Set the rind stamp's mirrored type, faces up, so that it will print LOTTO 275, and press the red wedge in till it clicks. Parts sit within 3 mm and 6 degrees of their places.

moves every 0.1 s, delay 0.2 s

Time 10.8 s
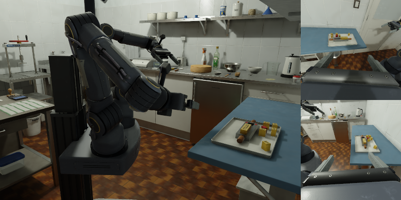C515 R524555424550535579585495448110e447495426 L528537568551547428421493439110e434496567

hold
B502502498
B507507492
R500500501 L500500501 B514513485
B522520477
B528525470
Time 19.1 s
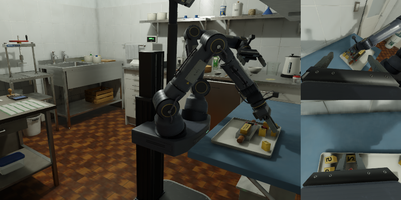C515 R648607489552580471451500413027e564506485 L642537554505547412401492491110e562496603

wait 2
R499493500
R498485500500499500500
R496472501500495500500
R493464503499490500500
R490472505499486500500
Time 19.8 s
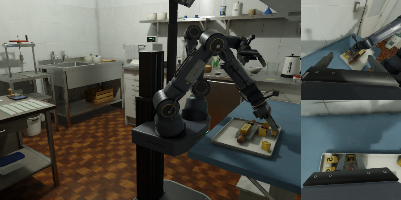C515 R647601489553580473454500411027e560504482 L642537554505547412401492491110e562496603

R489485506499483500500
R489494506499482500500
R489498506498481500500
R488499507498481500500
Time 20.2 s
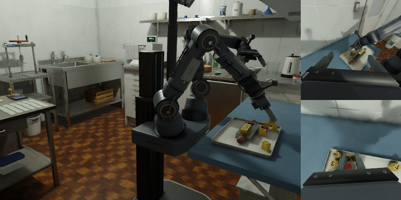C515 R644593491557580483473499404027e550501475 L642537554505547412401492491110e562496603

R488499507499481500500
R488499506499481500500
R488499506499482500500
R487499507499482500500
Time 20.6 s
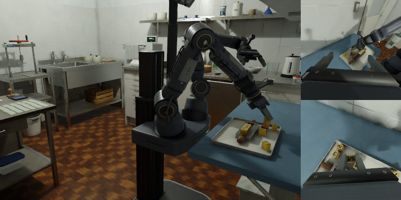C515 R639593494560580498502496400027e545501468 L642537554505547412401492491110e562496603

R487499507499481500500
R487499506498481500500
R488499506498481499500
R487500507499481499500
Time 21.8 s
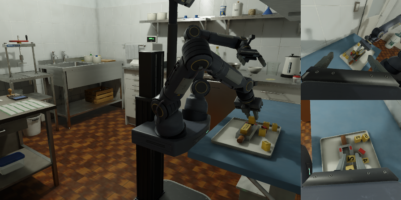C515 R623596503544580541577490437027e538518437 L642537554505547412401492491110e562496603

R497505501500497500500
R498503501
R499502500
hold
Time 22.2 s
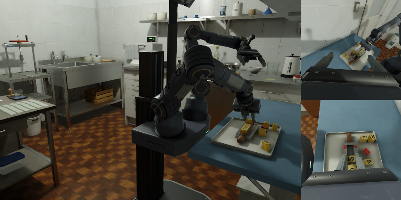C515 R621599503541580544581490442027e539521434 L642537554505547412401492491110e562496603

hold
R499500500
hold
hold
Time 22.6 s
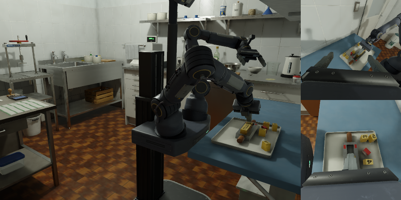C515 R621599503542580544581490442000e540521434 L642537554505547412401492491110e562496603

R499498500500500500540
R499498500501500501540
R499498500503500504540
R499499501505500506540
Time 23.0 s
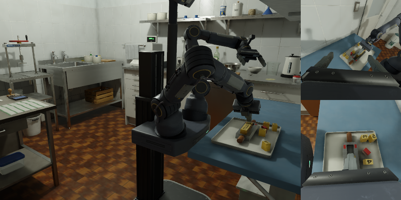C515 R621599503541580544581491442000e540522434 L642537554505547412401492491110e562496603

R500499501504500506536
R500499500502500503500
hold
R499500500
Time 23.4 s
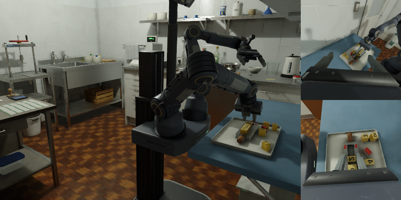C515 R622599503535580549581500442041e542526431 L642537554505547412401492491110e562496603

R499502500
R499505500
R499508501
R498511501
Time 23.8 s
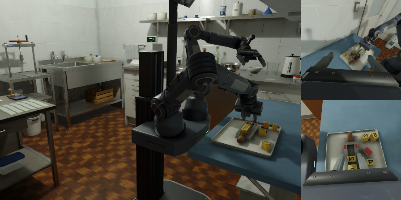C515 R622600503535580549581500442041e542526431 L642537554505547412401492491110e562496603

R498509500
R499506500500500500460
R499503500
R499502500
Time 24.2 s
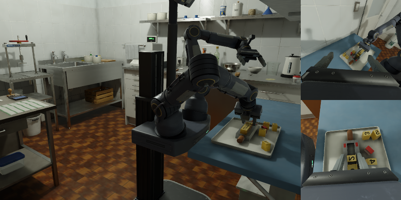C515 R621604503535580549581500442041e543527431 L642537554505547412401492491110e562496603

hold
hold
hold
hold
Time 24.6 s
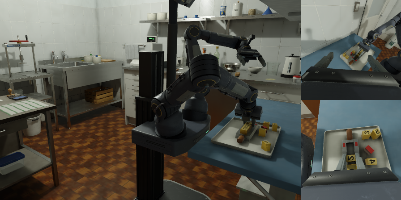C515 R622605503535580548581500442027e544528431 L642537554505547412401492491110e562496603

hold
R497500499
R496500497
R495500496
R495500496
R496500497
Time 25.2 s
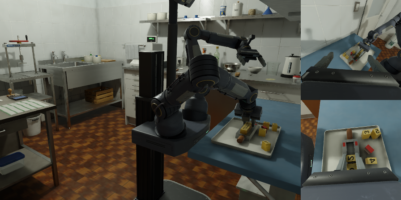C515 R621604502535580549581500442027e542528430 L642537554505547412401492491110e562496603

hold
hold
R497500499500500501512
hold
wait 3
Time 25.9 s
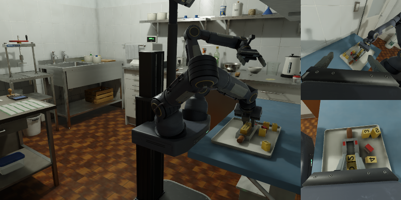C515 R620605502535580549581500442036e542528430 L642537554505547412401492491110e562496604

hold
R499499500
hold
hold
hold
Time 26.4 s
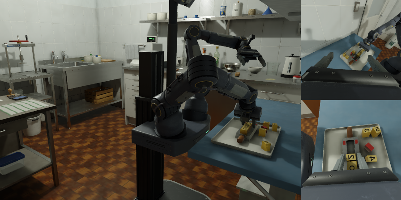C515 R620605501535580549581500442039e542528429 L642537554505547412401492491110e562496603

hold
R500499501
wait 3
R499492501 L499499500500500500460
R498483500 L499499500500500500460
R496477497 L498499501500500500460
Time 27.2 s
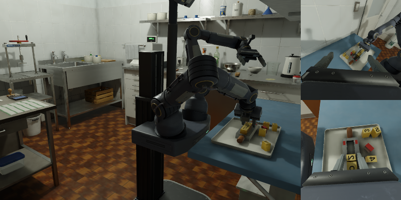C515 R620604502534580549581500442039e542528430 L642537554505547412401492491110e562496603

R491475493
R480479483
R469486473e456505487 L499500500500500500460
R463489466e448511485 L499500500500500500460
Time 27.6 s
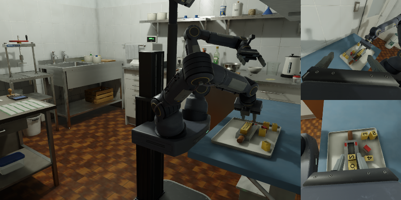C515 R618595499535580549581500442039e532525429 L642537554505547412401492491093e562496603

R462489465e446517486 L499499500500500500473
R460489464e443520490 L499499500
R460489463e444526491
R459489463e446526497
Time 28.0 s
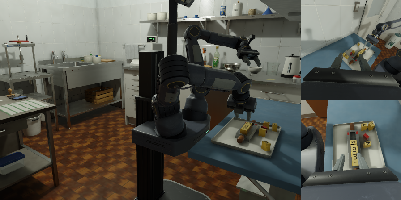C515 R602589484535580549581500442039e509531423 L642537554504547412401492491044e563496603

R459489463e448522504 L499500500
R461489464e453518509 L501501498500499500500
R462488464e457517511 L504503493499498500500
R462489465e462516512 L509509483498496501500
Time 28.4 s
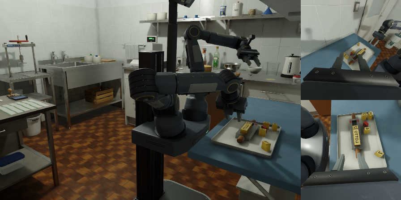C515 R583584466535580548581500442039e486541424 L642537553505547412401492490044e563497603

R466490469e470514511 L513515473498494501500
R475493477e480510508 L515519466498492502500
R486496487e490505505 L515520463498491503500
R495499495 L513520463498490504500
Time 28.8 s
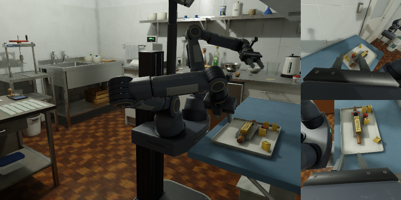C515 R570580453535580549581500442039e472546429 L647542545510545411402490484044e567496604

L511520464499490503500
L508519464499490503500
L506519465500490504500
L505518467500490504500
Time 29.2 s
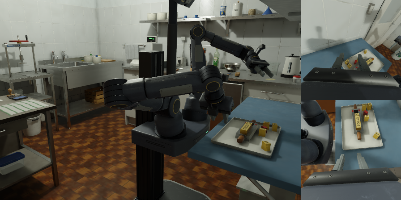C515 R568580451535580549581500442039e471547430 L652551528520544412406485471044e574496604

L504517467500489504500
L502516469501489504500
R499499501 L501515469502489504500
L499515470502489504500
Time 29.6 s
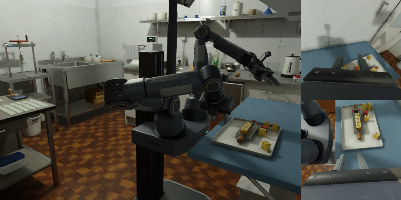C515 R568580451535580549581500442039e471547429 L655560511532546417413478455044e582496603

L498514471502489504500
L498510480502492502500
L499505487501495501500
L499503491500496501500
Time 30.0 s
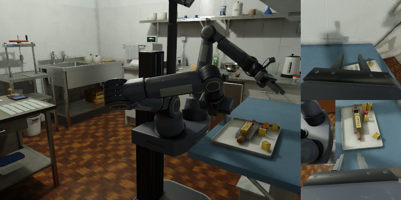C515 R568580451535580549581500442039e471547430 L655566500540551424422476443044e593497600

L498503491501496502500e504499489
L498504491501496502500
L496504487502494502500
L495509481503491503500
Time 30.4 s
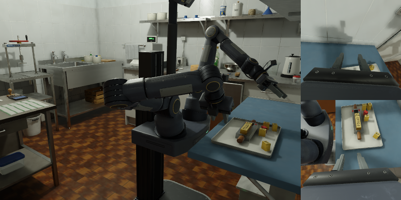C515 R568579451535580549581500442039e471547429 L654568496544552427426475438044e596496596

L493511476504489504500
L490511474505487504500
L487512473506486504500e511501461
L485511474506486504500
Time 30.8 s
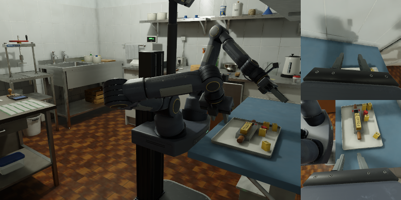C515 R568580451535580549581500442039e471547430 L652572486551558436437475427044e602497585

L483511475506485504500
L480511476506484504500
L478511477506484504500
L476511478507483504500
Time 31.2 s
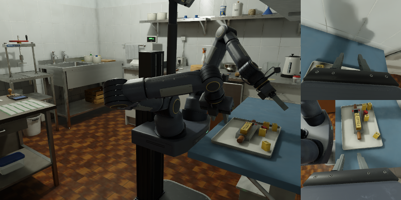C515 R568580451535580549581500442039e471547430 L645578474559567455457479412044e605498565

L474513479507483505500
L472517480507483505500
L472521482507482504500
L470523483507482504500
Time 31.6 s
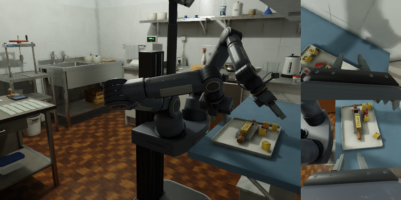C515 R568580451535580549581500442039e471547430 L635583464562575478482486403044e603504543

L470524486506483504500
L472523489505486503500
L477520493504489502500
L486512496503494501500
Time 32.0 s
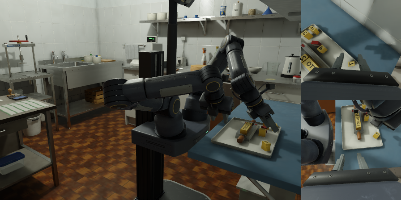C515 R568580451535580549581500442039e471547430 L622594456560580502509496400044e597515523

L494506499501497501500
hold
hold
hold
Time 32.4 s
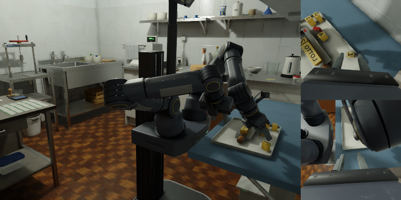C515 R568580451535580549581500442039e471547430 L616599454558581511518500402044e595519519

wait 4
R501499502 L500499502
hold
L500499502
hold
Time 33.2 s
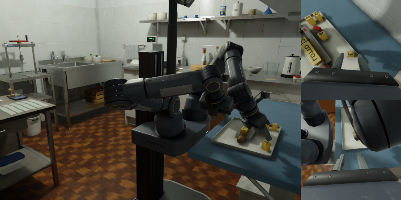C515 R568580451535580549581500442039e471547429 L617599455558581510517500402044e595519519

hold
L504502502
L508506503500501500500
L507513503
L504518502
L501516502
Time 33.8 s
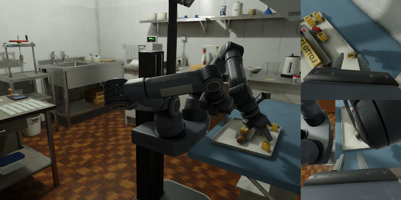C515 R568580451535580549581500442039e471547429 L619602455558581510517500401044e596519519

L500509502500500500460
L500504501500500500460
L500502501499500500460
hold
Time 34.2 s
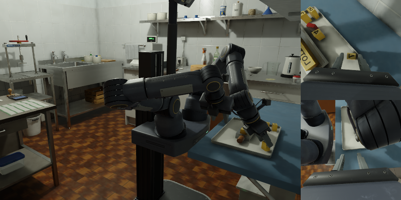C515 R568580451535580549581500442039e471547429 L619607455558581510517500401044e597521517

L500499501500500500470
hold
hold
L500492502
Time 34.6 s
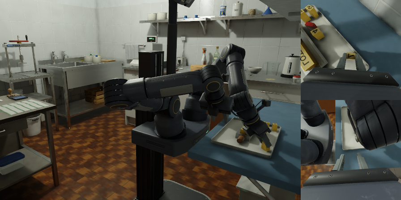C515 R568580451535580549581500442039e471547429 L619607455558581510517500401027e597521517

L500483503500502499500
L500471505500506499500
L501464508500510500500
L502473511500515500500
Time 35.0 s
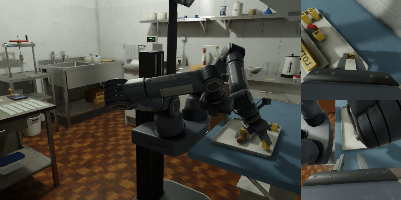C515 R568580451535580549581500442039e471547429 L619603456559581509514500401027e597518521

L503486513501518500500
L503495514501519500500
L502498514501519500500
L502499515501519500500
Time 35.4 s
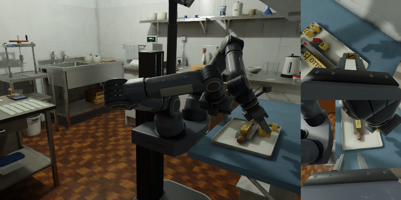C515 R568580451535580549581500442039e471547429 L620593460559581495491501400027e600509533

L502499515501519500500
L502498515501519500500
L502499514501519500500
L502499514501519499500
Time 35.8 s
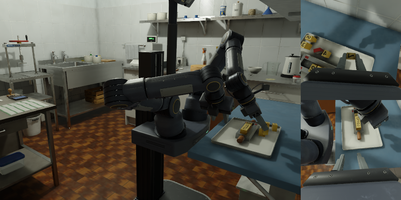C515 R568580451535580549581500442039e471547429 L621593466555581480462502407027e604504545

L501499514500519499500
L501499514500519500500
L501499515501519500500
L501499515501519499500
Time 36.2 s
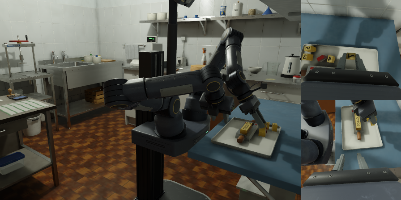C515 R568580451535580549581500442039e471547429 L622593472547581463434504425027e607501557

L501499515500519499500
L501499515500519500500
L501499516500519500500
L500499516500519499500
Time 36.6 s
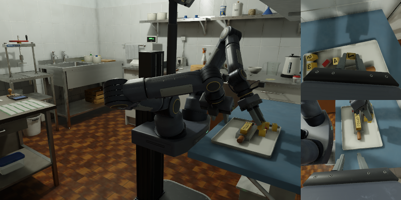C515 R568580451535580549581500442039e471547429 L623593478537581454418505444027e609499569

L500499516500520499500
L500499515501520499500
L501499515501519499500
L501499516500519499500
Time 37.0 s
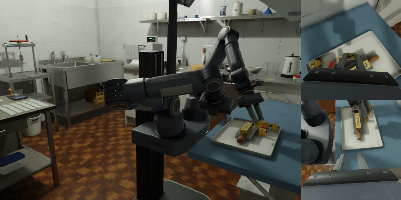C515 R568580451535580549581500442039e471547429 L623593484522581445405506470027e610500581

L500500516500520499500
L500500517500520499500
L500500517500520499500e522519528
L500499517500520499500e528526530
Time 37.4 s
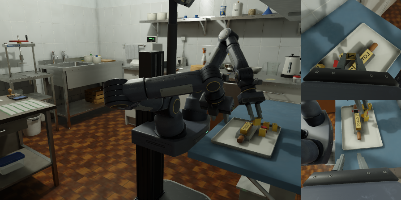C515 R568579451535580549581500442039e471547429 L623593490507581441400507498027e616504592

L500499517499520499500e530532531
L501499517499520499500e527534530
L501498517499519499500e522532525
L500499516500519499500e519529520
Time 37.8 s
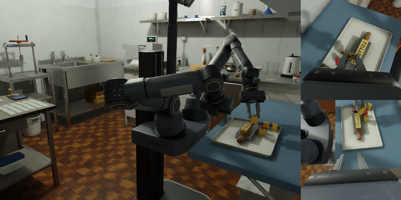C515 R568580451535580549581500442039e471547429 L623593497490580442404508528027e627517605

L500500516499518499500
L500501512499514499500
L500503509500509499500
L499508504500504500500
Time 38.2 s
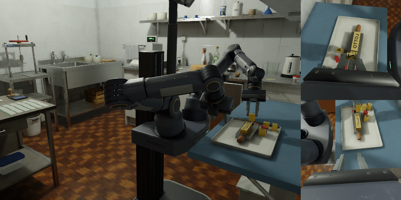C515 R568580451535580549581500442039e471547429 L623593504476580445416510553027e634528612

L499513502
L499512501
L500508501
hold
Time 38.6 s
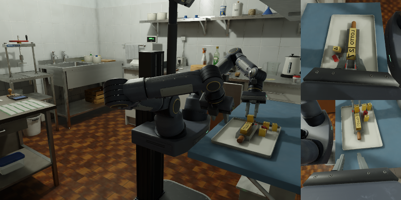C515 R568579451535580549581500442039e471547429 L623598506473580447419510557027e636531612

L499500501
hold
hold
hold
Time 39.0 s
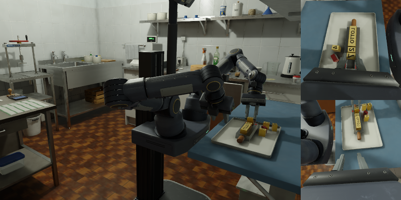C515 R568579451535580549581500442039e471547429 L623599506473580447419510557027e637532612

L498502500500501500500
L497505500
L496504500
L496501501
L497502500501500500500
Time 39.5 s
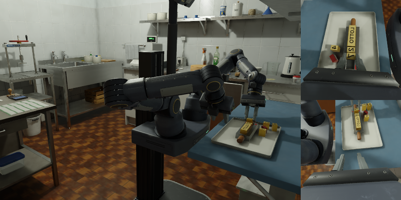C515 R568579451535580549581500442039e471547429 L622601505472580447419510558027e637532612

L497504499502500502500
L498506498503500505500
L499506498504501507500
L499505499504500505500
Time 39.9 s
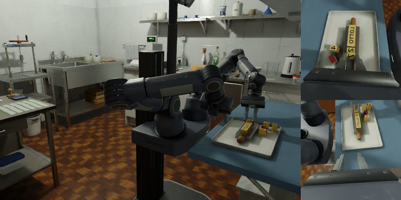C515 R568580451535580549581500442039e471547429 L622603504470581449419507558027e639533609

L499503499502500503500
L499501500
hold
hold
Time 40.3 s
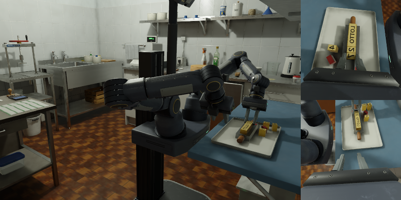C515 R568579451535580549581500442039e471547429 L622604504466581452419500558027e642536607

L499500500500500500512
hold
hold
hold
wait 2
